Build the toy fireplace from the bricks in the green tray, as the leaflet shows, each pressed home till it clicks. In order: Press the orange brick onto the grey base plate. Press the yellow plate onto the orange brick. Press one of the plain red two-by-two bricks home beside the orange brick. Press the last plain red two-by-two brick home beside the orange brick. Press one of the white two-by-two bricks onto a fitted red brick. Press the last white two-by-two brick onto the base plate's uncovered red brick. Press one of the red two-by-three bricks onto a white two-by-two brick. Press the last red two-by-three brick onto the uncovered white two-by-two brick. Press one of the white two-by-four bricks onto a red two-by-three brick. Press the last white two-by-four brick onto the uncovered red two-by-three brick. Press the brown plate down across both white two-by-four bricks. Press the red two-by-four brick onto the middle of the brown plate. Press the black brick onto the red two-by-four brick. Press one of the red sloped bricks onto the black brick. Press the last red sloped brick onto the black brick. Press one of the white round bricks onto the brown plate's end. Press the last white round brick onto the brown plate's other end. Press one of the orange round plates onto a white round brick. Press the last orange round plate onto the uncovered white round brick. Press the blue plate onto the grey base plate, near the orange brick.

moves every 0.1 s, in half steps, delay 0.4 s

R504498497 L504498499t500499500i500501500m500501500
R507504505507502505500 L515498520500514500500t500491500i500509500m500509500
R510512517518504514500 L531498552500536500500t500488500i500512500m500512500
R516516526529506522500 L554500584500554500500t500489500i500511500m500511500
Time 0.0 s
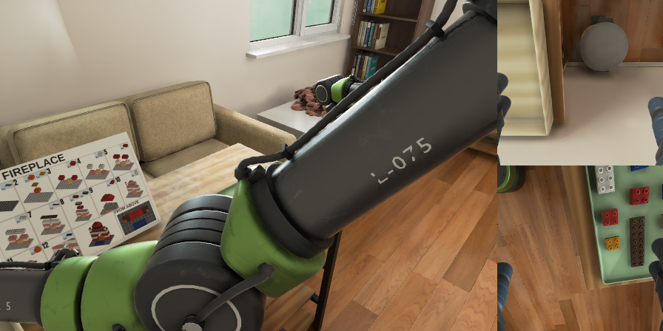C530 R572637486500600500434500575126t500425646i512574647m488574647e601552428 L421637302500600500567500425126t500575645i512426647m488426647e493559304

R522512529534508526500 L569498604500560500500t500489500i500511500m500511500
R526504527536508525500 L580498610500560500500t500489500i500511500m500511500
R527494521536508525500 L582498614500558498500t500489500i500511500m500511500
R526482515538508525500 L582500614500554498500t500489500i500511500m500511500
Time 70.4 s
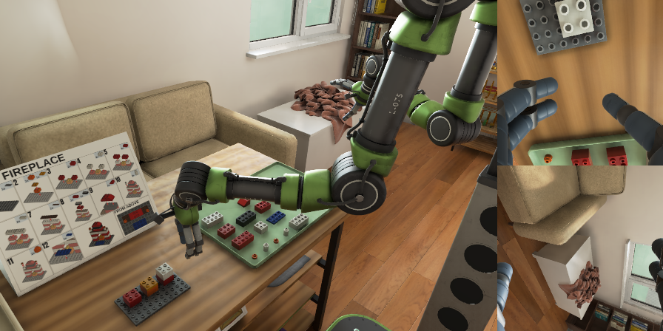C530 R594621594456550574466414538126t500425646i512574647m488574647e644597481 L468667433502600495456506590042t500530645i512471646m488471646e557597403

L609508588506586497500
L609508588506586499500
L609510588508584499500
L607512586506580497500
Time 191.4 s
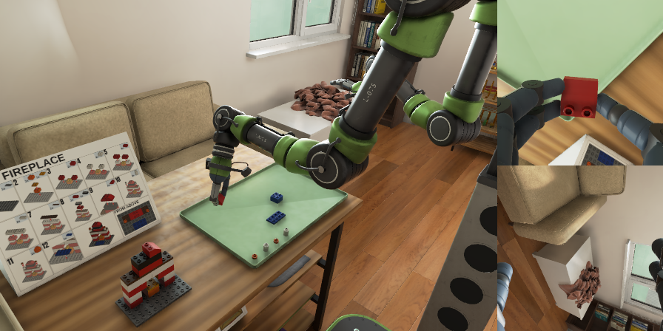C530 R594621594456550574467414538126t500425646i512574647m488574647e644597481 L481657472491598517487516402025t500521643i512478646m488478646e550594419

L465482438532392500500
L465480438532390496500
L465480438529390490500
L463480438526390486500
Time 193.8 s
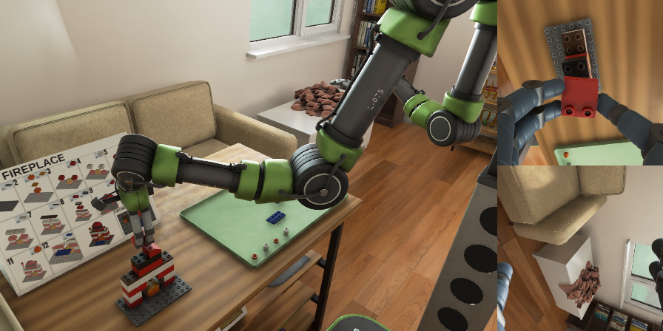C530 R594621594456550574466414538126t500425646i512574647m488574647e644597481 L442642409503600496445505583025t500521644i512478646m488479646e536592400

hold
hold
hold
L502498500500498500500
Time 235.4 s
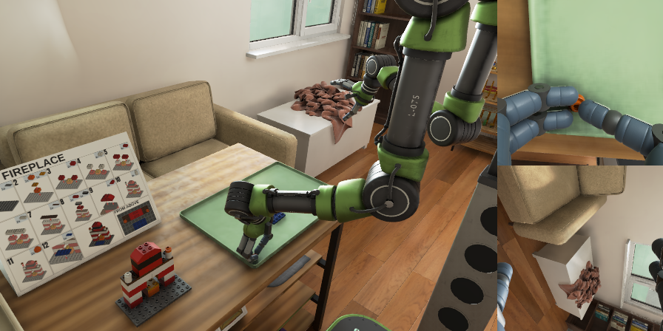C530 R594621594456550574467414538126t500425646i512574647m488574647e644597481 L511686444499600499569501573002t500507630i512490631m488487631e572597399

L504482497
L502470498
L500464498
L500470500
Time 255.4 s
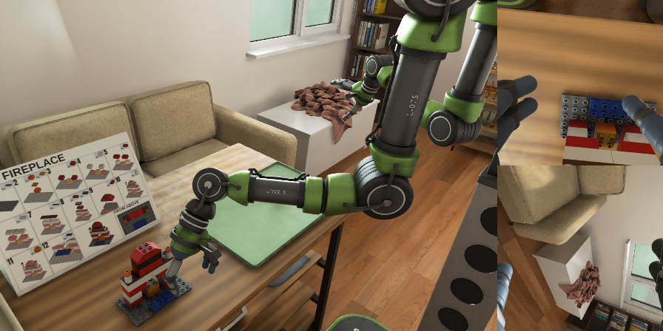C530 R594621594456550574467414538126t500425646i512574647m488574647e644597481 L475662402502600503432503427080t500549645i512452646m488452646e570597401

hold
hold
hold
hold
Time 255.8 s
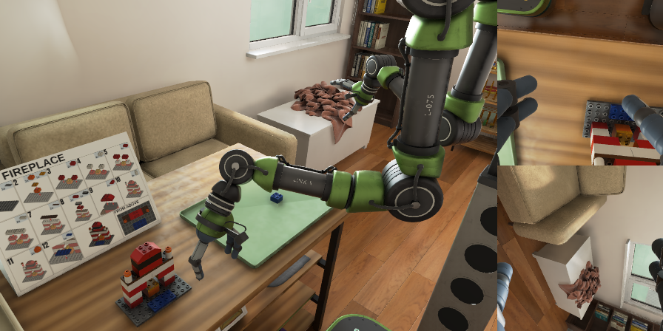C530 R594621594456550574467414538126t500425646i512574647m488574647e644597481 L486655404502600502432503427080t500549645i512452646m488452646e582596398

hold
hold
hold
hold
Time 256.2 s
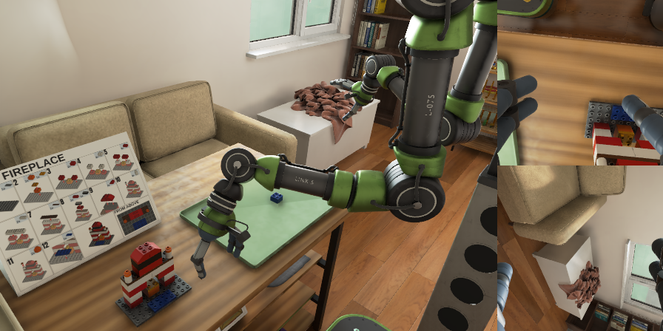C530 R594621594456550574466414538126t500425646i512574647m488574647e644597481 L487654405503600503432504427080t500549645i512452646m488452646e582596398

hold
hold
hold
hold
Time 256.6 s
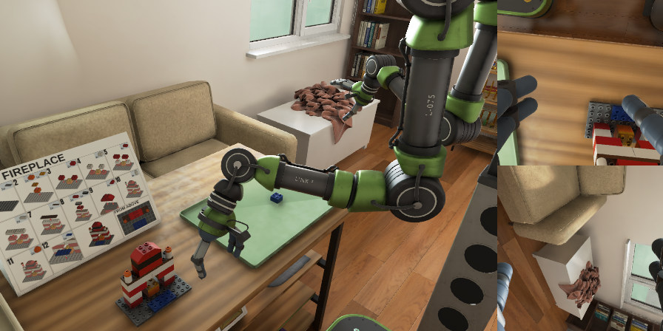C530 R594621594456550574467414538126t500425646i512574647m488574647e644597481 L487654405503600503432504427080t500549645i512452646m488452646e582596398

hold
hold
hold
hold
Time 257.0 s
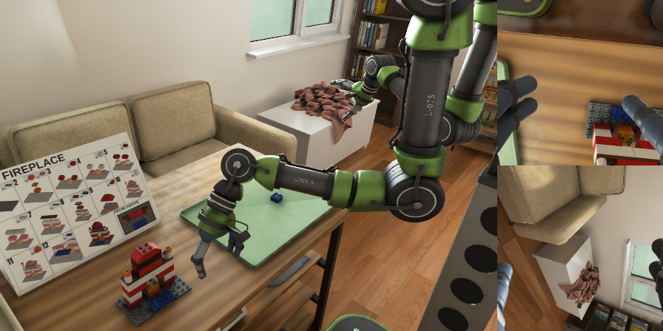C530 R594621594456550574466414538126t500425646i512574647m488574647e644597481 L487654405503600503432504427080t500549645i512452646m488452646e582596398

done
